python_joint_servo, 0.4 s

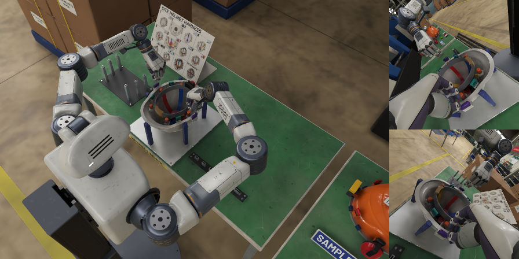R joints 93 11 -100 76 114 -49 -32, 554 108 1005, 0 0 -100, 4 100 0, 3, tips 15 38 125, 24 55 125, 6 55 126, -10 40 66, -22 39 60. L joints 78 58 -77 67 120 -87 -85, 564 373 1001, 0 0 -100, 4 100 0, 2, tips 15 -38 125, 24 -56 125, 6 -55 125, -10 -41 66, -22 -39 60. Torso joints 728. Base. Camera -74 -484 2113, 41 39 -83, 69 -73 0
right.servo_j([1.624, 0.198, -1.740, 1.323, 1.990, -0.855, -0.563])
right.gripper.move(0.003)
right.move_thumb(0.015, 0.038, 0.125)
right.move_index(0.024, 0.055, 0.125)
right.move_middle(0.006, 0.055, 0.126)
right.move_ring(-0.010, 0.040, 0.066)
right.move_little(-0.022, 0.039, 0.060)
left.servo_j([1.370, 1.011, -1.337, 1.166, 2.095, -1.523, -1.481])
left.gripper.move(0.002)
left.move_thumb(0.015, -0.038, 0.125)
left.move_index(0.024, -0.056, 0.125)
left.move_middle(0.006, -0.055, 0.125)
left.move_ring(-0.010, -0.041, 0.066)
left.move_little(-0.022, -0.039, 0.060)
torso.move(0.728)
base.move(0.000, 0.000, 0.000)

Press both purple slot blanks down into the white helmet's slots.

right.servo_j([1.599, 0.186, -1.777, 1.315, 1.991, -0.816, -0.577])
right.move_little(-0.021, 0.039, 0.060)
left.servo_j([1.323, 1.007, -1.339, 1.162, 2.090, -1.485, -1.510])
left.move_index(0.024, -0.055, 0.125)
left.move_little(-0.021, -0.039, 0.060)
